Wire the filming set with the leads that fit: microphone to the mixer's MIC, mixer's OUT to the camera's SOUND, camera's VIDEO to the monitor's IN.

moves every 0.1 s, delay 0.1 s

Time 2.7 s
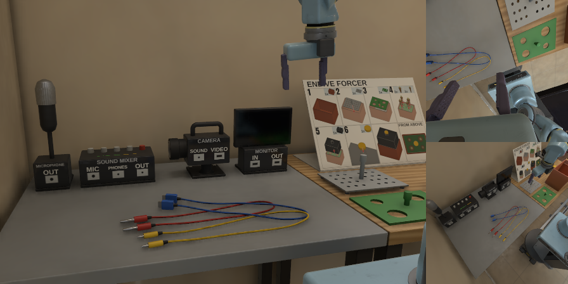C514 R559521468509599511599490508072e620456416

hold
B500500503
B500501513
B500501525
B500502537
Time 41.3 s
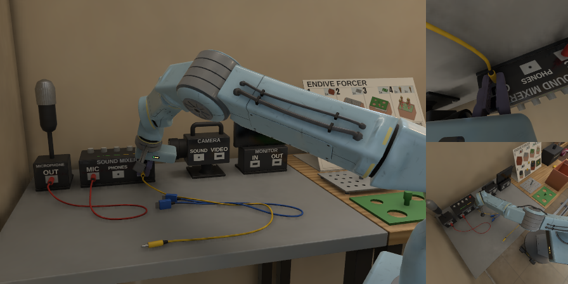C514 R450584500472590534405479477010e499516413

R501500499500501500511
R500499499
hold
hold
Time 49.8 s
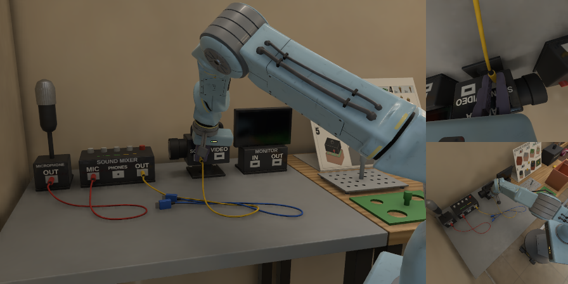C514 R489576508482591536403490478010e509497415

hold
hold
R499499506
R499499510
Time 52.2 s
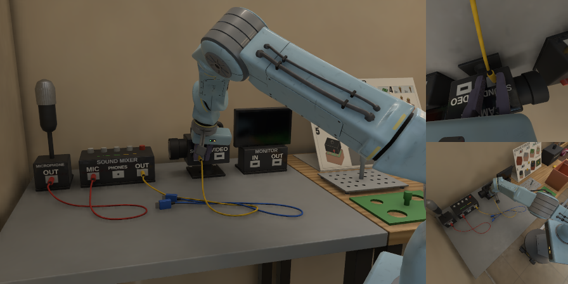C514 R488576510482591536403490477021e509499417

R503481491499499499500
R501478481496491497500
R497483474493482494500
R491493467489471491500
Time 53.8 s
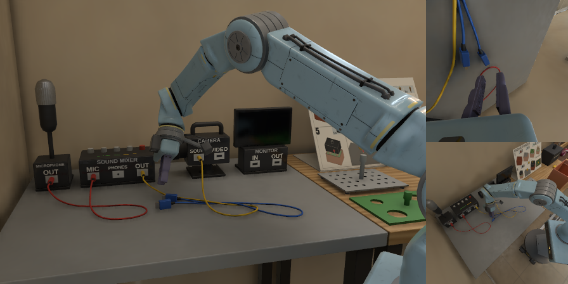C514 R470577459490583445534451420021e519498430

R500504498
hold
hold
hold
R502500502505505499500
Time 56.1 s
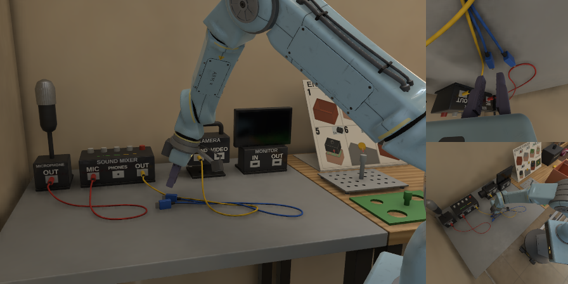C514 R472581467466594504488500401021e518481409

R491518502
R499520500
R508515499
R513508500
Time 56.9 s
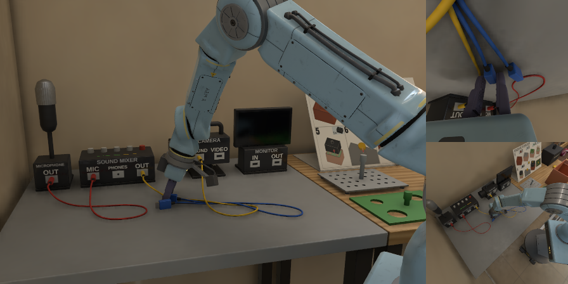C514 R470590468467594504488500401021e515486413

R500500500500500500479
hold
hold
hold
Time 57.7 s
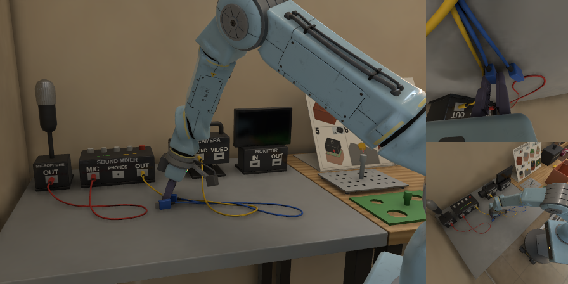C514 R470590468467594504488500401011e515486413

R501487501500501500500
R505475502500504499500
R517475504499515498500
R530483508498527496500e499489480
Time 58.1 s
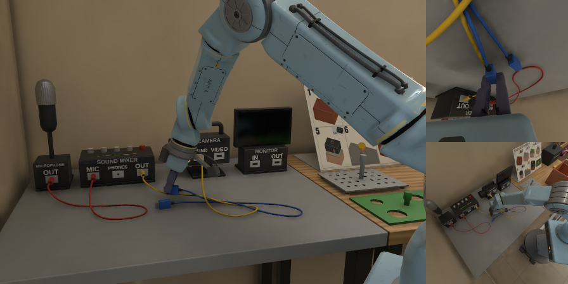C514 R472583469468594506482500402011e517483411

R539491512498535496500e495494480
R544498512499540497500e492498482
R547501513501542498500
R547501513502542499500
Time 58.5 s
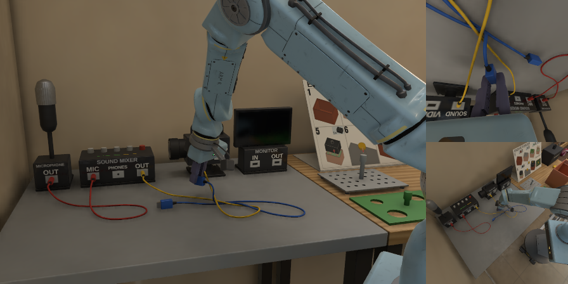C514 R490580473479596519433500426011e515480403

R544502513503540501500
R538505511504535502500
R524515507503522501500e489513500
R511524503501509500500e490516507
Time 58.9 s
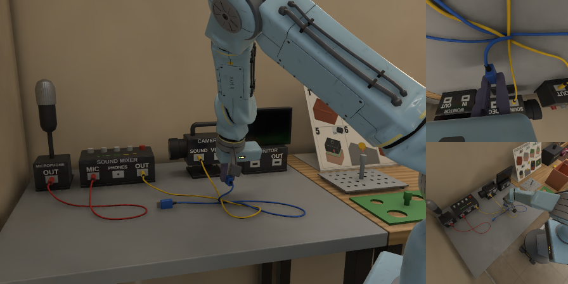C514 R508581478491594532404500472011e512481398

R503523501500503500500
R501515500
R500507500
hold
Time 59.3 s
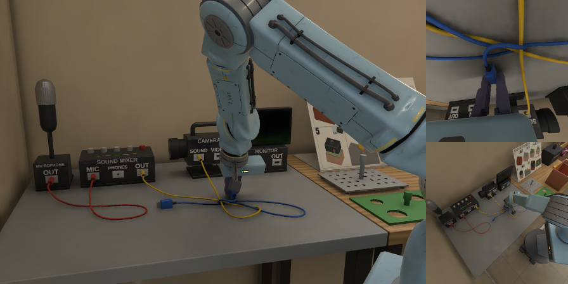C514 R509590479493594533403500477011e509487402

hold
R499500500500500500511
hold
R500500500
hold
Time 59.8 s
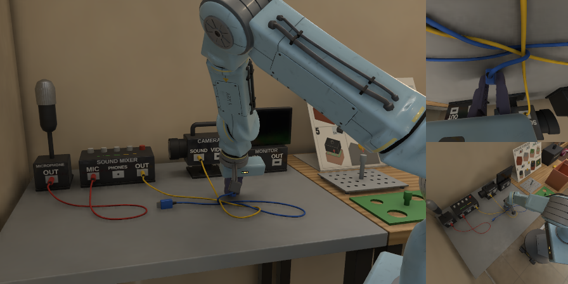C514 R509590479493594533403500477020e509487402

R500499499
R500493497
R500486495500500501500
R499485496498500509500
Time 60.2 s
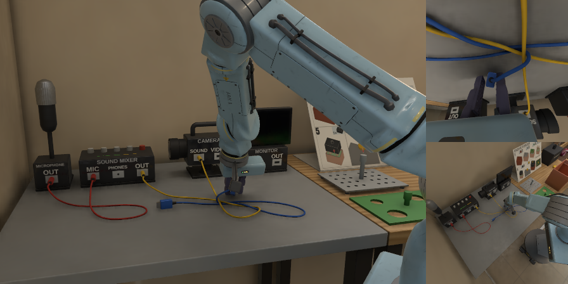C514 R509589478493594533403500477022e509486401

R499487498496499517500
R500490501494500525500e541476532
R499492502493500529500
R499493503494500525500
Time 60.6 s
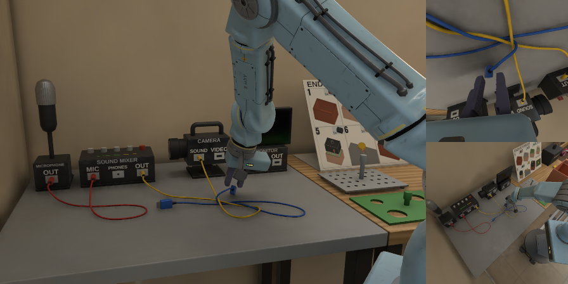C514 R509583477471592527405476477022e522476408

R499494502496500517500
R499497501498499509500
hold
hold
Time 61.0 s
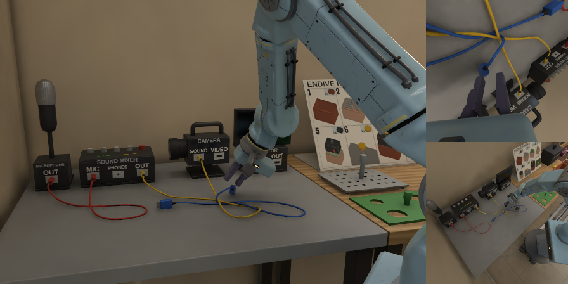C514 R508581478447582522416451479022e531474417

hold
hold
R502501501493506501500
R503502502485512501500
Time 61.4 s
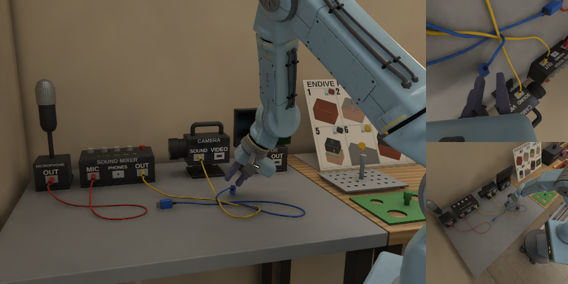C514 R508581478446582522416450479022e531474418

R505504504479516500500e494509507
R506505504475519499500e491513509
R505505504475519499500e494514511
R505504504478517498500
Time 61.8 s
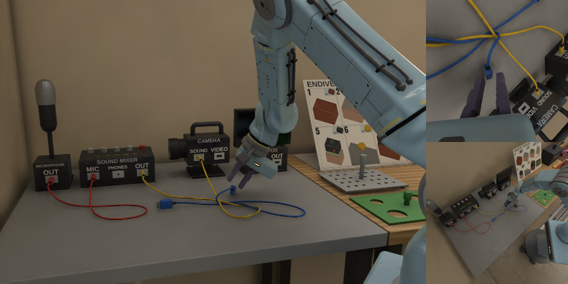C514 R510582479450586509415449514022e530478421

R503506502486511498500
R501508501494505499500
R501506501
hold
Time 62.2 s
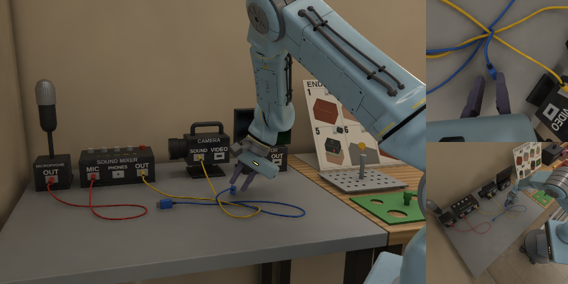C514 R512585480452588498419457540022e528482424

R497501500
R493501501
R492501501
R493501501
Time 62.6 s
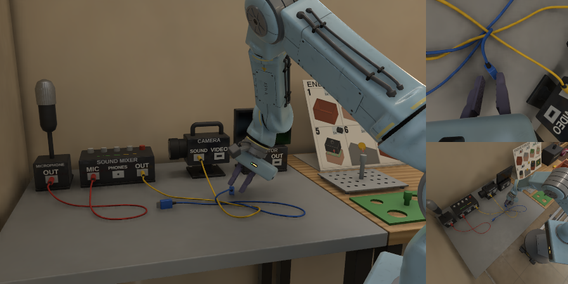C514 R511586481452588498419457540022e527483425

R495502501
R497503501
R499504502499497494500
R499506503497492486500
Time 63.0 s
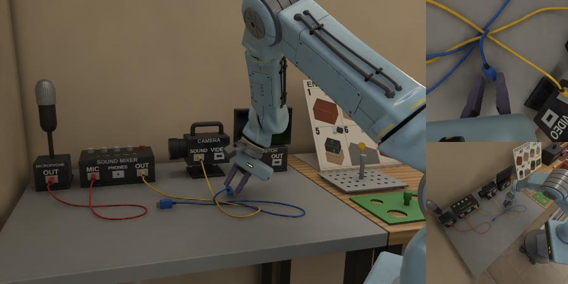C514 R508586481452588498419457540022e526484425

R498508502497490481500
R499509500497489480500
R500510498497488479500
R500509499497489480478
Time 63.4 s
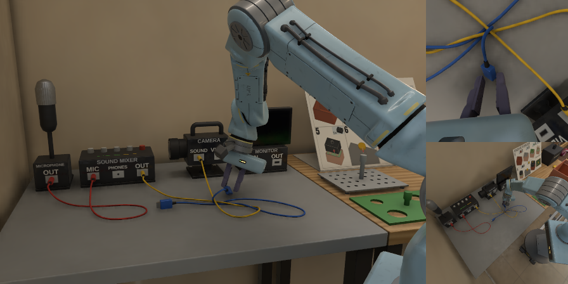C514 R507588482475596489407479529022e519490422

R499504498498492486500
R500501500499497494500
hold
hold
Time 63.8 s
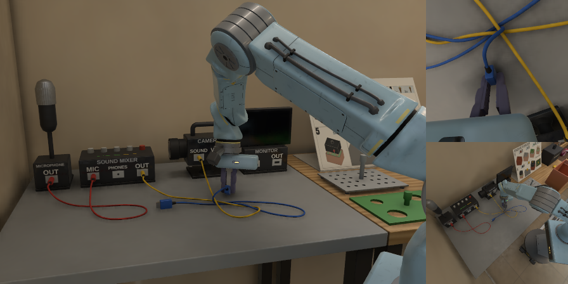C514 R507590481497599484402500518011e513496421

hold
hold
hold
R499500500500500500520
R498499500
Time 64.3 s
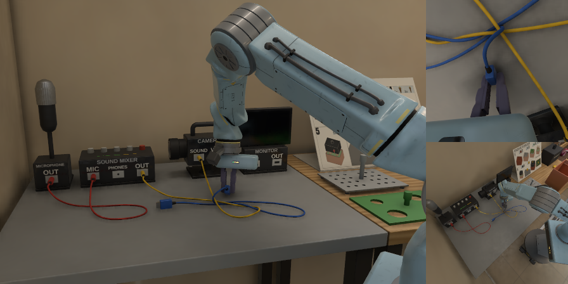C514 R507590481497599484402500518011e513496421

R499490502
R501481503
R502478504e504491497
R500480504e503493497
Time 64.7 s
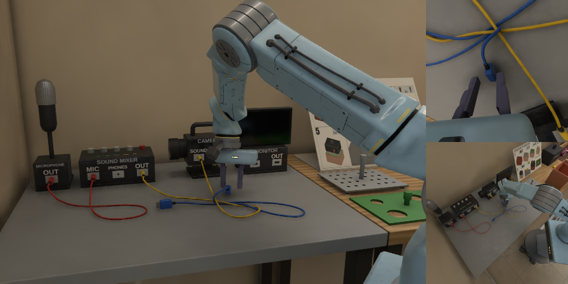C514 R507586482497599484402500518031e514494420

R500488502
R500496500
R500500500
hold
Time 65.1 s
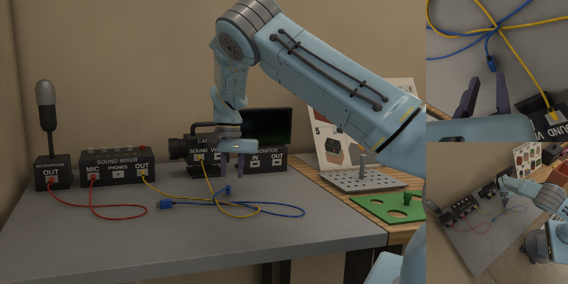C514 R507580483497599484402500519031e515492419

hold
R499504499500496494491
R497507497500491486500
R494511495499486479500
R494512494498483475500
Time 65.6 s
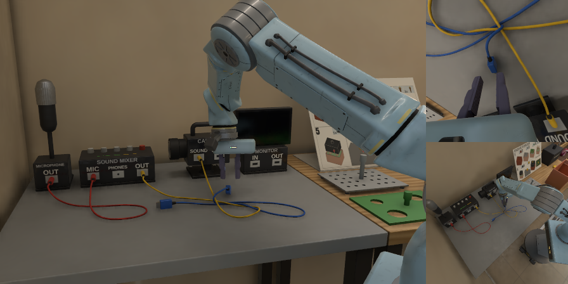C514 R507582482508598484401510512022e512495418

R494512495498486477500
R496509497498490483500
R498508499498494491500
R499509499499498497500
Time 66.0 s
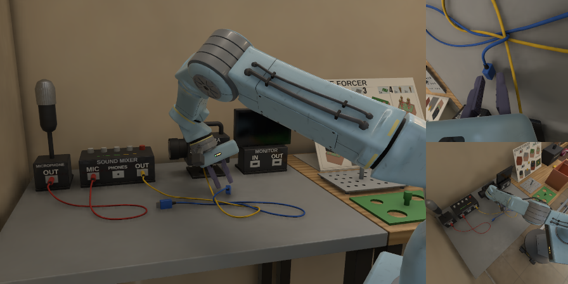C514 R504586480543589486410542491022e503508416

hold
R501503500
R503501500500500500500
R506501499
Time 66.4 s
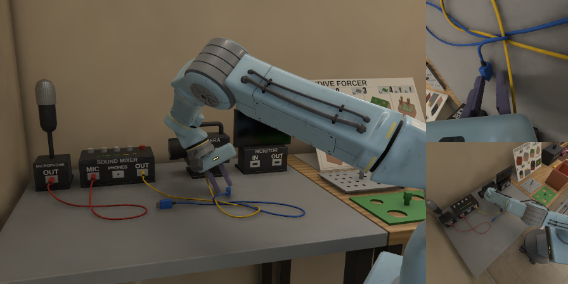C514 R504588480546588486411544489022e502511416

R507501499
R506502500
R503503500
R502503500500500502500
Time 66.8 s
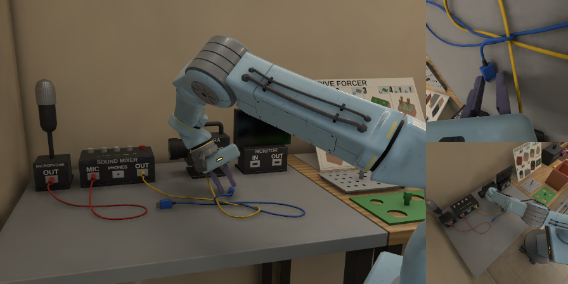C514 R507589480546588486411544489022e502510416

R501503502501504509500
R501503504502509516500e510485505
R500503503502511520500
R500501501503511520500
